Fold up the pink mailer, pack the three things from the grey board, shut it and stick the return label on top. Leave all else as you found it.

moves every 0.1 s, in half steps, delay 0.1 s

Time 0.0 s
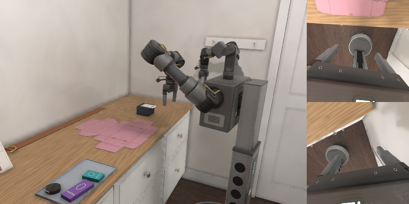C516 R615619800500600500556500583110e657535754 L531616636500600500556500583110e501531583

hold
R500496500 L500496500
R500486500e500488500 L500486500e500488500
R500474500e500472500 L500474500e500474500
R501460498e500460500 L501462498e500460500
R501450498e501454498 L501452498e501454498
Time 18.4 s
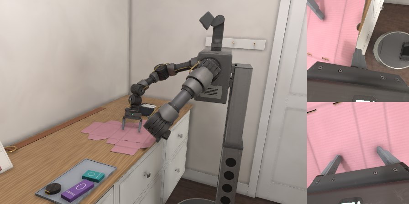C516 R468676660491594467404500528109e519578713 L514674622483584552590534474000e509608522

L448446517
L436456522
L428468523
L425486524
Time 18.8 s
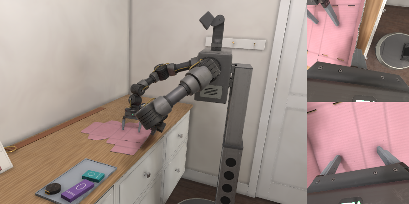C516 R468676660491594467404500528109e519578713 L505664625483584552590534474000e499599526

L430502522
L438514518
L447522515
L459522510
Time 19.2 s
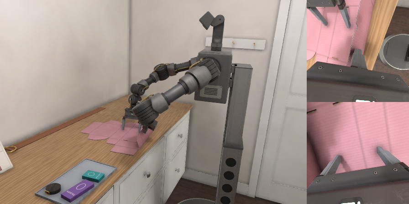C516 R468676660490594467404500528109e519578713 L493664629483584552590534474000e495596530

L473518506
L484512503
L494502498
L511488491
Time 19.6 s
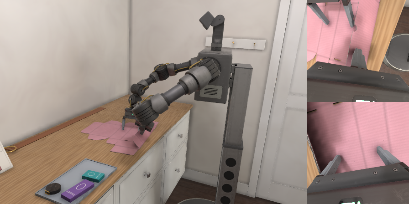C516 R468676660490594467404500528109e519578713 L489667630483584552590534474000e495597531

L528480479
L541480463e510486463
L542490448
L531498443
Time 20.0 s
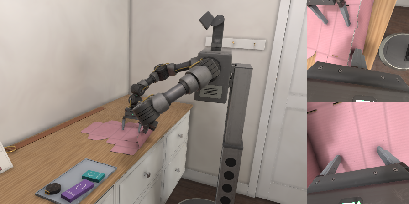C516 R468676660490594467404500528109e519578713 L496662625483584552590535474000e496595527

L520506445
L513510447
L510512449497500501530
L506520449489496507500
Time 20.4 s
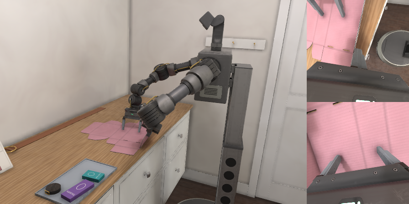C516 R468676660491594467404500528109e519578713 L500663615483584552590535475000e502594516

L505528453482492511500
L501534456479490514500
L499534456477488514500
L499532456477488514500
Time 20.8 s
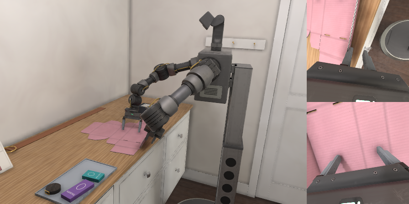C516 R468676660491594467404500528109e519578713 L502668605474587542589538475030e506595512

L500528460479490512500
L499520477
L498508493495498503500
hold
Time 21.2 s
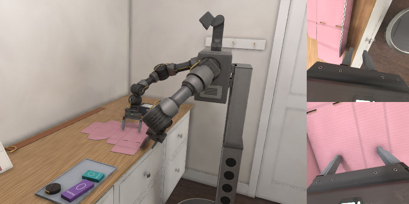C516 R468676660491594467404500528109e519578713 L502673597465589528587542475030e507598513

hold
hold
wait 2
L496506501
hold
